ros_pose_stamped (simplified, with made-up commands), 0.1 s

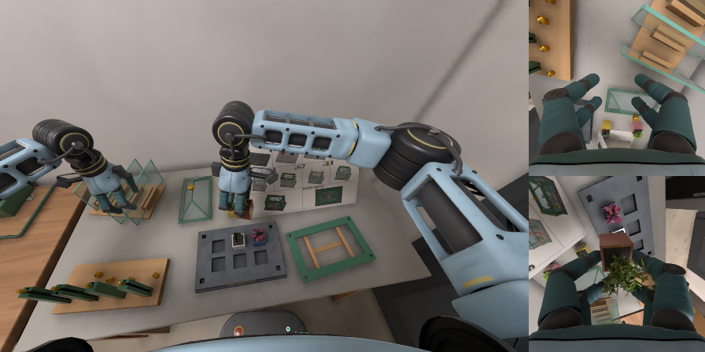R 386 57 214, -15 9 -99, -96 21 16, 33, tips 19 -26 130, 19 24 130, -19 8 126, -19 -7 126. L 444 379 170, 0 0 -100, 96 28 0, 46, tips 19 31 132, 19 -31 131, -19 -30 131, -19 30 131. Base. Head -3 51. Camera 131 -1 637, 63 -3 -77, -5 -100 0
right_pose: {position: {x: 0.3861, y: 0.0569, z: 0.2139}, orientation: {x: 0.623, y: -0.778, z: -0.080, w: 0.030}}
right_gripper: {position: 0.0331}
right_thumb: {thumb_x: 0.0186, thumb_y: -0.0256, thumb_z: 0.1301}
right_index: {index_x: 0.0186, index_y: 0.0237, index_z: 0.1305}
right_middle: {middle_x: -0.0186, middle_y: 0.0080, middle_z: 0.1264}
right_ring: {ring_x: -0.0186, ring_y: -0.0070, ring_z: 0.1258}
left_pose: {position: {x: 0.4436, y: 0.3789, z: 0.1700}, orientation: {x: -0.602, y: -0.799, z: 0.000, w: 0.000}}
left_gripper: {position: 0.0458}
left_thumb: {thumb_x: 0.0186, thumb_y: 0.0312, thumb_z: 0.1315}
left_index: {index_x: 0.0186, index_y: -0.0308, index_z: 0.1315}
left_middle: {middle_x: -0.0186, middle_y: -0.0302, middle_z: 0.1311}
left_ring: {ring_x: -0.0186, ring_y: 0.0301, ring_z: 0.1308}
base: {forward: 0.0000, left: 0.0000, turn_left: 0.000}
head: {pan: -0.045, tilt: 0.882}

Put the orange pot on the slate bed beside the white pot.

right_pose: {position: {x: 0.3619, y: 0.1150, z: 0.1952}, orientation: {x: 0.696, y: -0.711, z: -0.095, w: 0.033}}
right_gripper: {position: 0.0177}
right_thumb: {thumb_x: 0.0186, thumb_y: -0.0146, thumb_z: 0.1271}
right_index: {index_x: 0.0186, index_y: 0.0062, index_z: 0.1249}
right_middle: {middle_x: -0.0186, middle_y: 0.0071, middle_z: 0.1259}
right_ring: {ring_x: -0.0186, ring_y: -0.0070, ring_z: 0.1251}
left_pose: {position: {x: 0.4435, y: 0.3791, z: 0.1699}, orientation: {x: -0.602, y: -0.799, z: 0.000, w: 0.000}}
left_gripper: {position: 0.0457}
left_thumb: {thumb_x: 0.0186, thumb_y: 0.0315, thumb_z: 0.1316}
left_index: {index_x: 0.0186, index_y: -0.0305, index_z: 0.1314}
base: {forward: -0.0001, left: 0.0001, turn_left: 0.000}
